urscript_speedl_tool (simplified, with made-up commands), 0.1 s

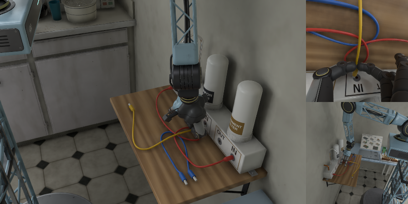R 147 739 827, 16 96 23, -44 -14 89, 0, tips 0 -14 159, 30 111 168, 0 9 161, -30 109 168. Camera 1649, 0 60 80, 100 0 0

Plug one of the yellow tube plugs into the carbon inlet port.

speedl(in_tool([-0.005, -0.012, -0.001, 0.00, 0.00, 0.00]), a=5)
rq_move(255)
set_thumb([0.000, 0.011, 0.000])
set_index([0.000, -0.015, 0.012])
set_middle([0.000, -0.011, -0.010])
set_ring([0.000, 0.000, 0.000])
